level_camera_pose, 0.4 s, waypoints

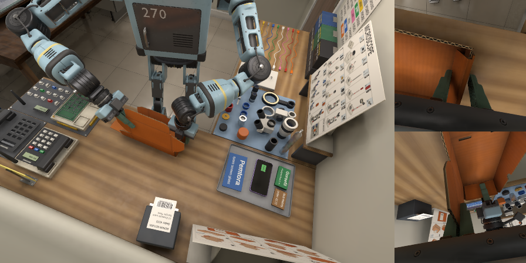R -201 664 440, 65 71 -28, 39 0 92, 2. L -10 782 449, -1 100 0, 92 1 -39, 31. Base. Camera 1612, 6 85 53, 100 -7 0
R450666360565571472539500592002 L497696362499600500592501461031 B500500500

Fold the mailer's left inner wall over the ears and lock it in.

R450667360565571473539500592000 L497690360521593469556462426048
